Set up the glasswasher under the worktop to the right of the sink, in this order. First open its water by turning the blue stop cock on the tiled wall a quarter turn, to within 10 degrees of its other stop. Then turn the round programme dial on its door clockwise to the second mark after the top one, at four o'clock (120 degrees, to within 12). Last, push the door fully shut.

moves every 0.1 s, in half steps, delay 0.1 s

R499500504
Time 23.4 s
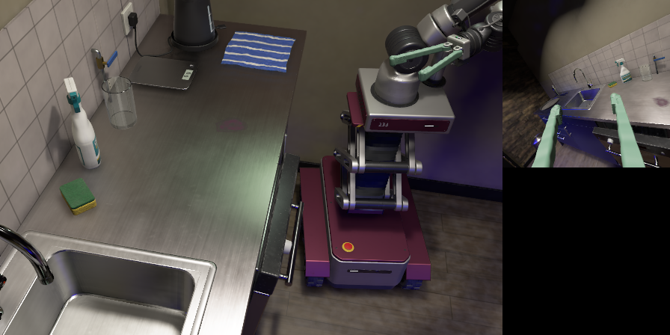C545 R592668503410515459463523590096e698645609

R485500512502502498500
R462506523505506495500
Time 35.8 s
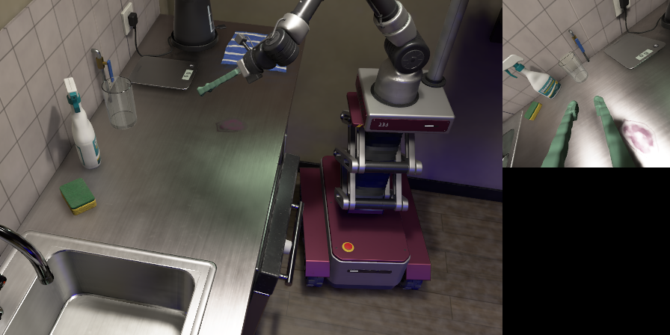C545 R474719545425564514544533584036e572639601

R600530413491510489500
R596534414493510491505
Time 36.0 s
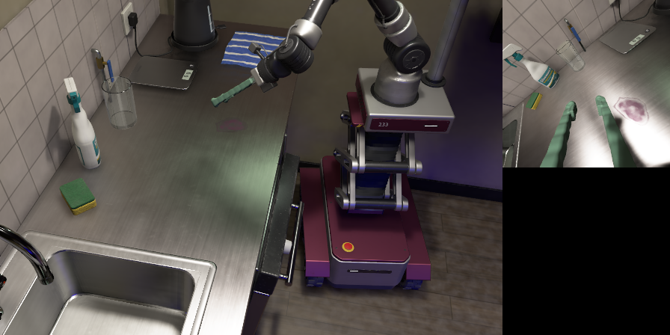C545 R485722535428568514548534581040e573639595

R592536414493510495500
R588540415496508500505e490548401
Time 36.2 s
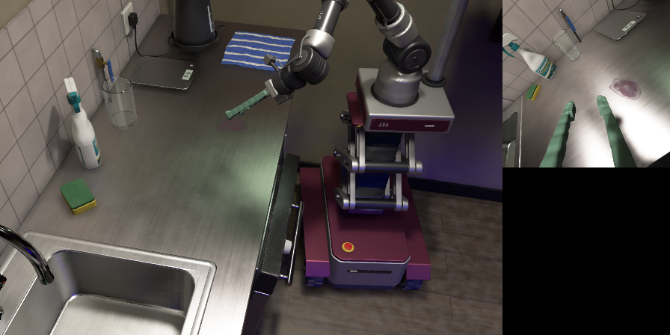C545 R496726525430570515552535578045e574641588

R584542415497508504500e491558392
R582546415497510506505e498566381
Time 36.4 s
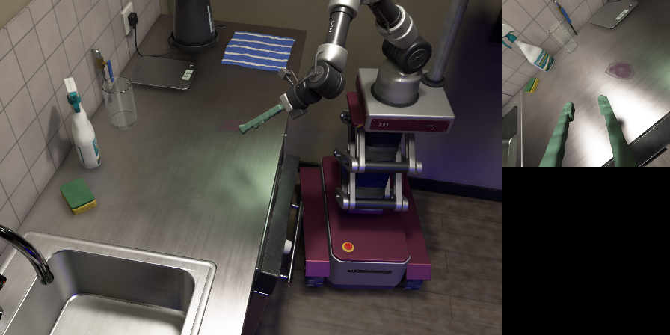C545 R505730515430569516554537576050e574645580

R582554413499508510500e506578370
R576558414500508516505e516588365
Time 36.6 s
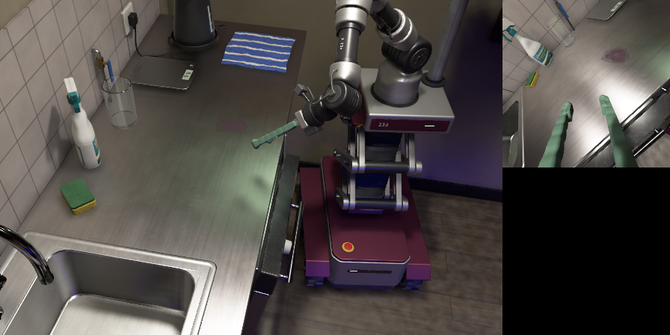C545 R514736506429568519556539573055e575650569

R572564417501508522500e527604358
R570570417501506528500
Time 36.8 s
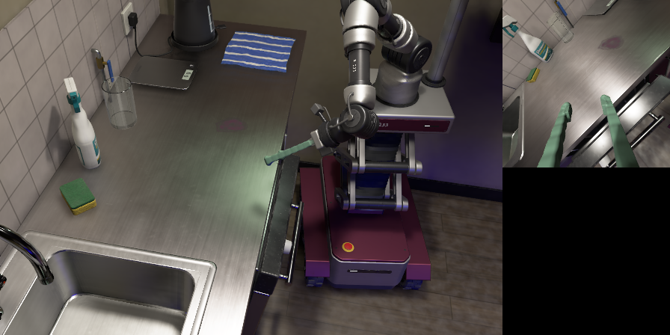C545 R522743496425563521556542572060e578658556

R563576422502506532500
R557580426501504538500
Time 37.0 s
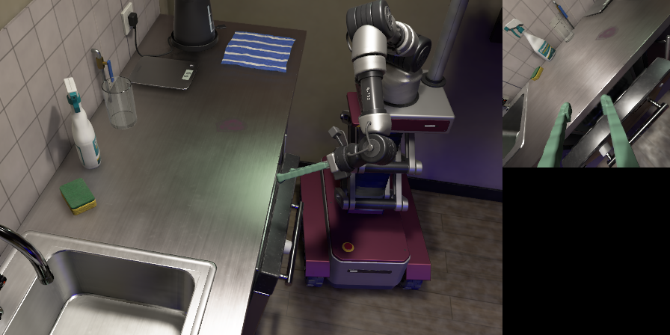C545 R530751487419554524553547571060e583669543

R552592429501502544500
R543596438502500546503e584700393
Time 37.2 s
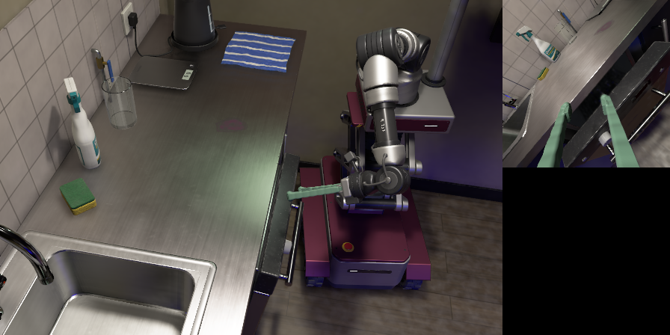C545 R536760478413541526547554570060e592685530

R531596454502496546500e590706416
R520594465502494546500
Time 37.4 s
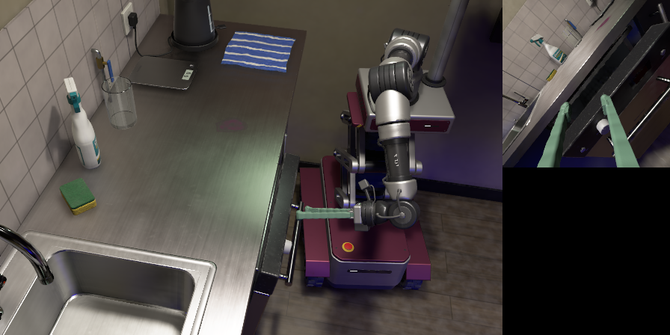C545 R540771472407526527538561570063e600704522

R515582474499492542500e601706467
R504572487498490536500e580694494
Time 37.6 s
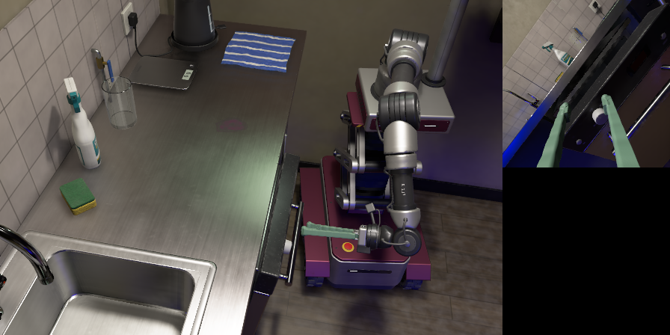C545 R542782468404509526526565571063e610723518

R499558494498488531500e552690516
R497548504499490524500
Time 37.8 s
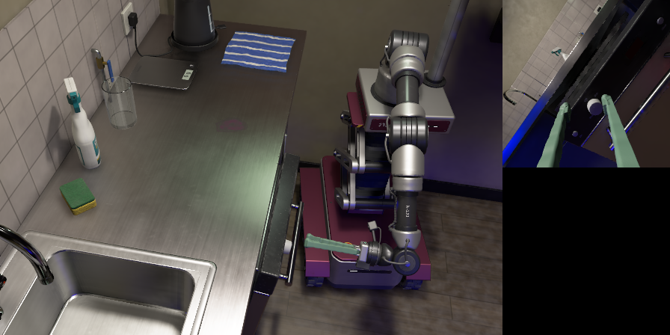C545 R542789466403496523514569571063e615738518

R497532508500492516500
R496518515499494512500
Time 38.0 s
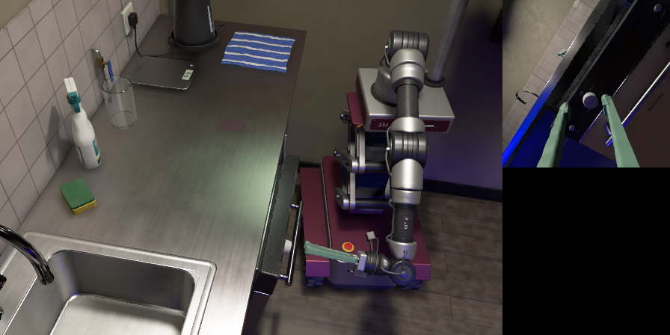C545 R542795465403488521506570572063e617749521

R498508518499496508500
hold
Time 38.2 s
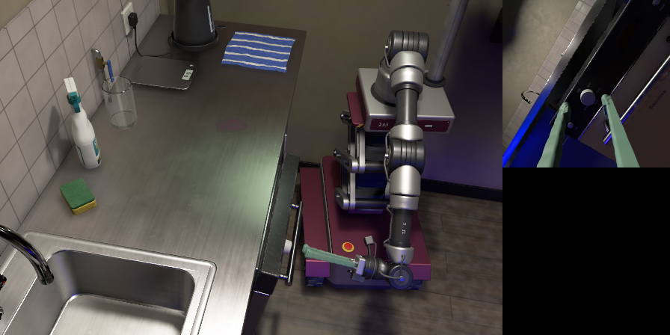C545 R542797465403484519503570571063e618756523

hold
hold
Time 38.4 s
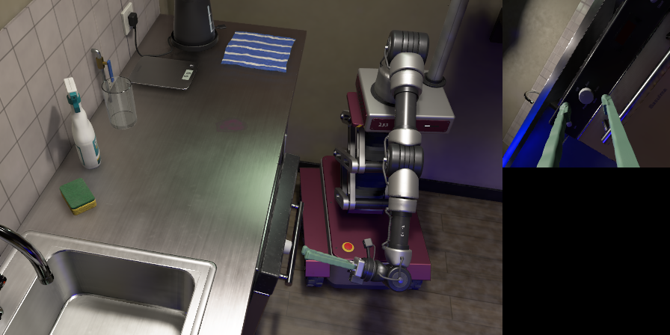C545 R542798465403483519502570571063e618757524

R483488522
R465488524
